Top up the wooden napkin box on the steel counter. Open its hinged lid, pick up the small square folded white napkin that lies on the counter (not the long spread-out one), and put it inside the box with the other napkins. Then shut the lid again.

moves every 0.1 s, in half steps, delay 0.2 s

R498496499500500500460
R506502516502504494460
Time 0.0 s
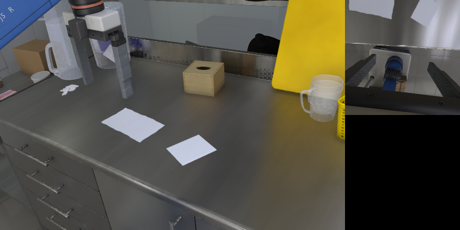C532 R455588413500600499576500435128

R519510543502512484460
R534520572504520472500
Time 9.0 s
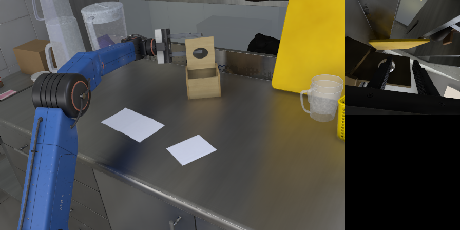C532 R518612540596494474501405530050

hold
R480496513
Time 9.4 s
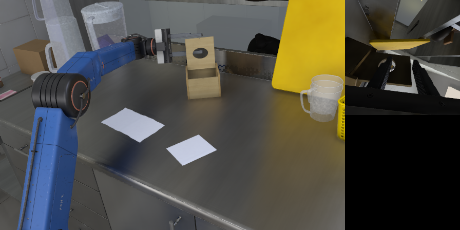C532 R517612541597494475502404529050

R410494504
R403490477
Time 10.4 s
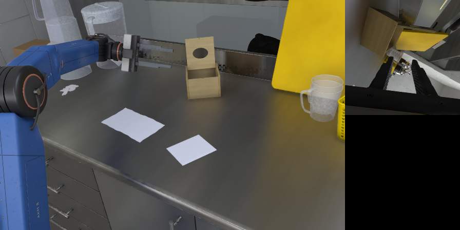C532 R490617511595526482531410530042

R512530383504488559500
R510528382502488559500
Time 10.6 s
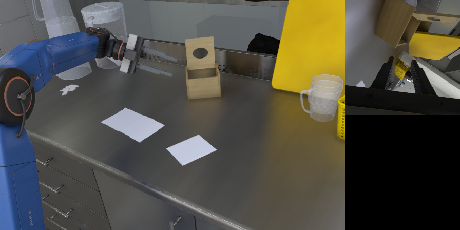C532 R492620499588546486547418532042

R509526382502488559500
R508526384502488559500
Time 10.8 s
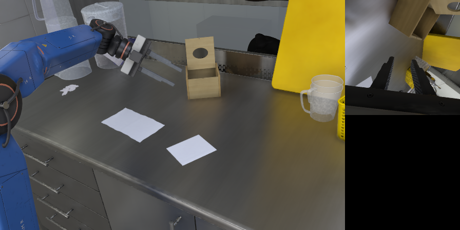C532 R494624486577563491562429534042

R506524383503488557500
R506522383503488557500
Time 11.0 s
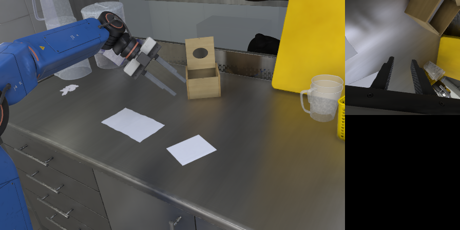C532 R495627474562578494574444536042

R504522383501488556500
R503522387501488556500
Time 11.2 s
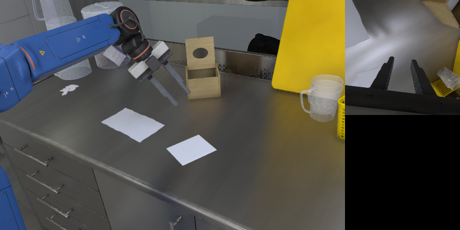C532 R496629464549587497581456539042

R501520392500490552500
R502530411500492544500
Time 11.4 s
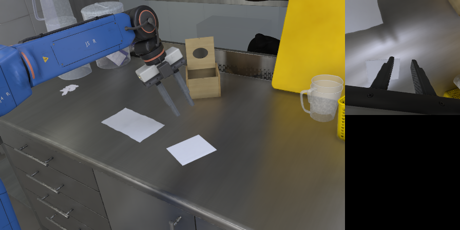C532 R497633449525597499587477543042

R500544434499494533500
R499554460499496518500
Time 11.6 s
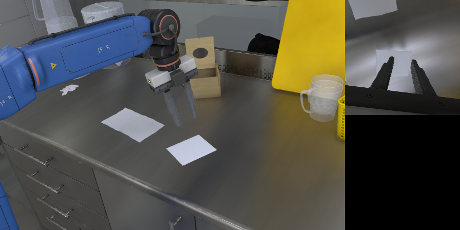C532 R498636439509600501588492546042

R499552483498498508500
R497532495
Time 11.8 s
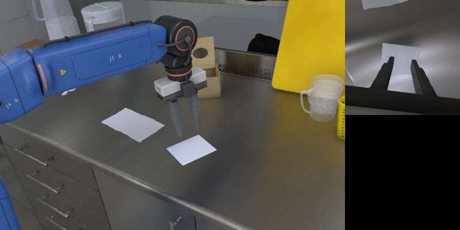C532 R498642434501600501588499548042

hold
hold
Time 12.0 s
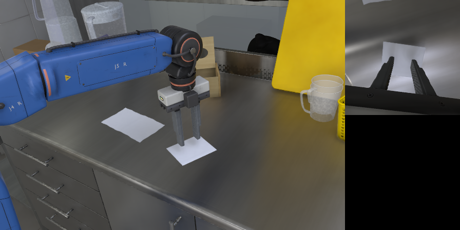C532 R498647434500600500588500548042

hold
R498496499
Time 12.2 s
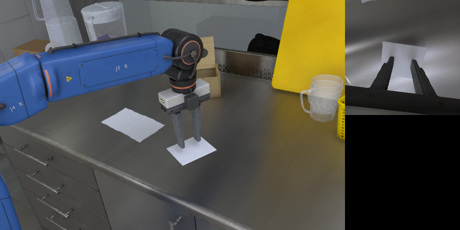C532 R498647433500600500588500548042

hold
R498496501
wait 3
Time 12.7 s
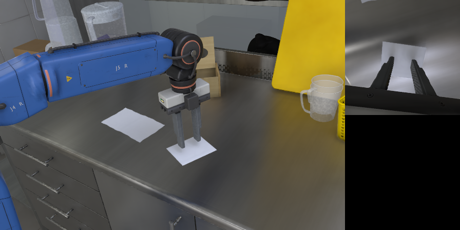C532 R498647434500600500588500548042

R498498499
R499502496
R500504494
R500506494
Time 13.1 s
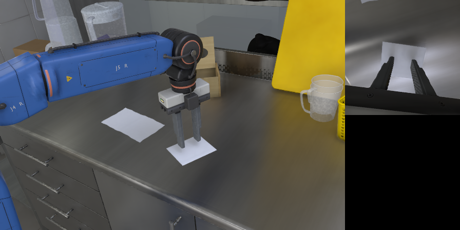C532 R498647434500600500588500548042

R502506494500498500500
R502506494
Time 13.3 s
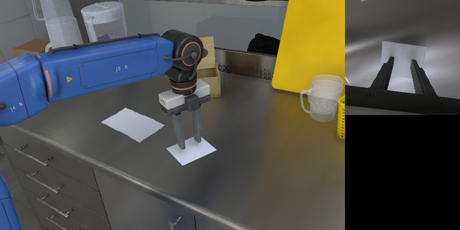C532 R498648433500600500588500548042

R499504498
R498504499
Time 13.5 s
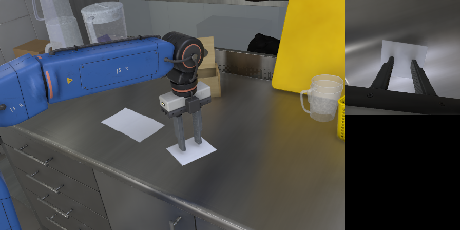C532 R499649432500600500587500548042

R498504501
R498506499
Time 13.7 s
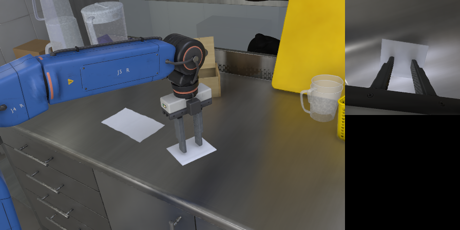C532 R499650432500600500587500549042

R498506499
R498506499
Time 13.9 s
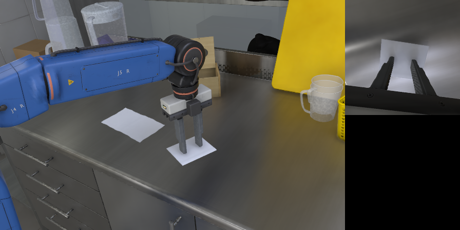C532 R499651432500600500587500549042

R498496499500500500497
hold
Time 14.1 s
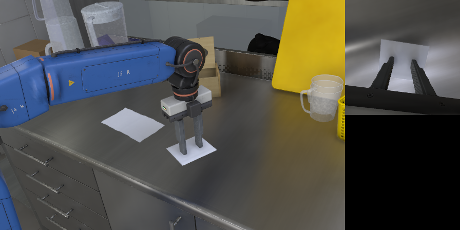C532 R499651432500600500587500549042

hold
hold
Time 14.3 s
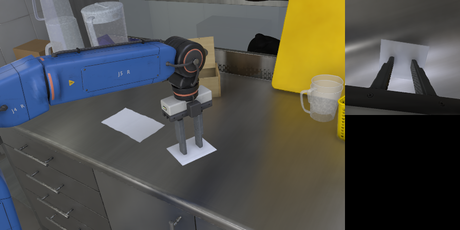C532 R499651432500600500587500549042

hold
hold
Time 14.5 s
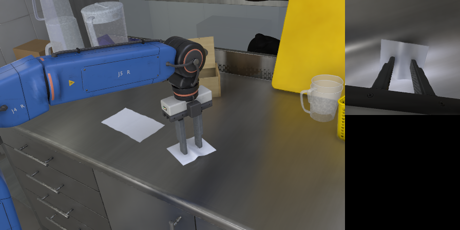C532 R499651432500600500587500549039

R496500501
R496502501500500500490
R498502501500500500490
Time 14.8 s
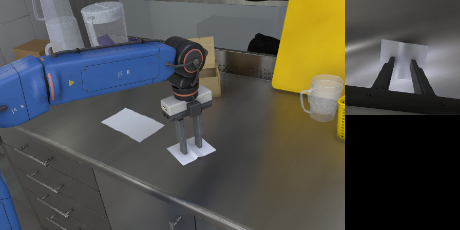C532 R499651432500600500587500549039

R498502499500500500490
R498502499500500500490
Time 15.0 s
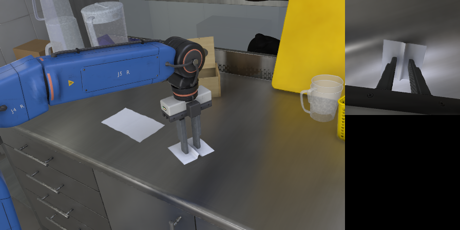C532 R499651432500600500587500549029

R498502499500500500490
R498502499500500500490
R498502499500500500491
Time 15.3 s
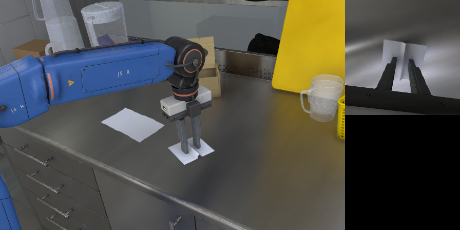C532 R499651432500600500587500549019

R498502499500500500492
R498502499500500500495
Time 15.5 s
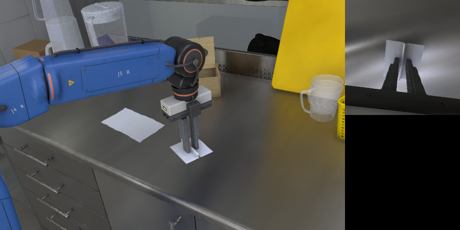C532 R499651432500600500587500549010

hold
hold
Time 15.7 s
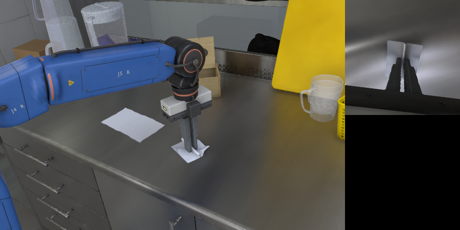C532 R499651432500600500587500549003

hold
hold
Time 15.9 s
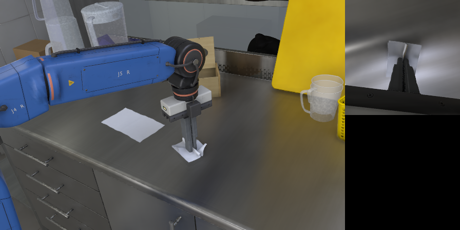C532 R499651432500600500587500549003

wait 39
R498470506500498500500
R499436512501494498500
R501406519502490499500
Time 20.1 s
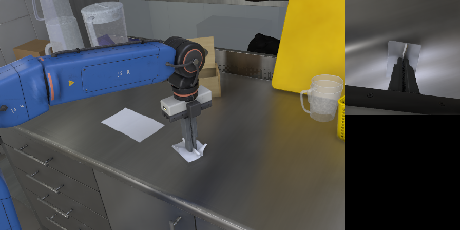C532 R499650432500600500587500549003

R504398530502486499500
R509406555505478497500
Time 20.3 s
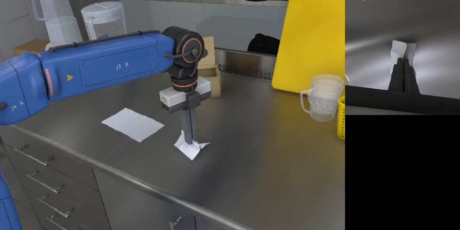C532 R499640434500600501585499552003

R514422583505470495500
R519444607507464496500
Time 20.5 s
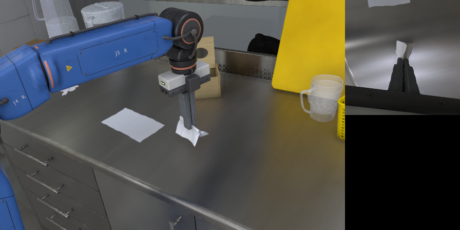C532 R500630439501600502581498558003

R522462621507460496500
R522472627507458496500
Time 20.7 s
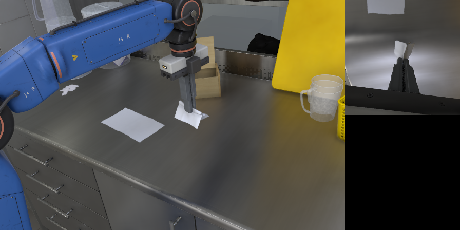C532 R502624450502600505573495568003

R521474631509458496500
R521478631510458494500
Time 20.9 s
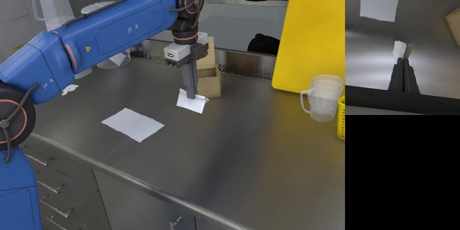C532 R504622460502600506565494576003

R520484626510458494500
R520492622510460494500
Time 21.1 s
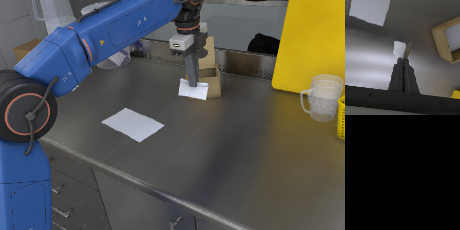C532 R507619477503599510549490587003

R519498616509460496500
R518502613509462496500
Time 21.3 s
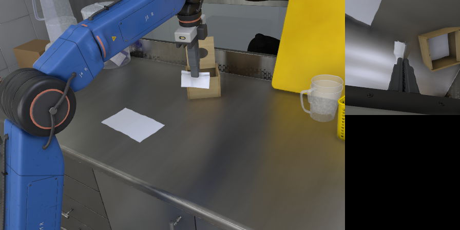C532 R509618490503599513535487593003

R518506611510462494500
R515506596507468496500
